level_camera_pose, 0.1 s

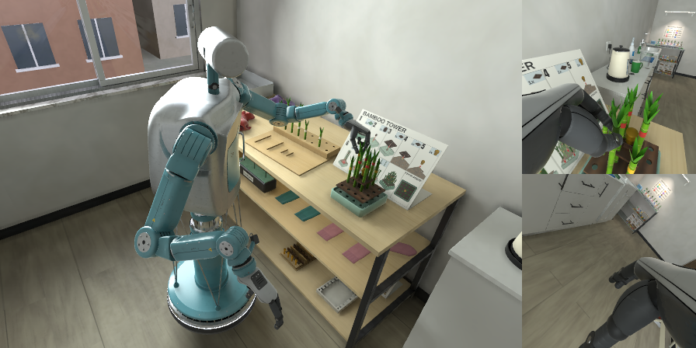R 26 822 523, 0 100 -1, 72 0 -69, 96, tips 15 -12 123, 21 106 124, 4 106 125. L 422 669 1138, -8 70 -71, -99 3 14, 0, tips 15 -36 124, 16 -58 125, 7 -44 63. Base. Camera 879, 1 57 82, 100 -2 0
R507705381500600499572500431096t500500500i500500500m500500500 L605667534492570429401503514000t500500500i500500500m500500500 B500500500

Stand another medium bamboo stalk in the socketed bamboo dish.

L605668534492570429401502514000t501490497i502510497
